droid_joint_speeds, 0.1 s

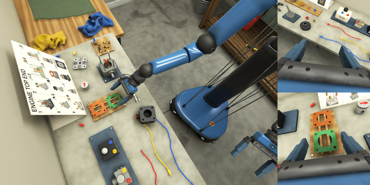R joints 24 24 56 15 -28 162, 697 -462 64, 77 -21 -60, -27 -96 -1, 94. L joints -15 -6 125 -16 -67 -162, 544 151 227, 81 5 -59, 7 -100 0, 94. Torso joints 801. Base. Camera 847 -165 853, -30 -27 -92, -72 69 3

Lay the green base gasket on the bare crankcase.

[0.00, 0.27, -0.65, 0.25, 0.37, -0.27, 0.00, 0.00, -0.01, 0.01, 0.00, 0.00, 0.00, 0.00, 0.000, 0.000, 0.000, 0.00]
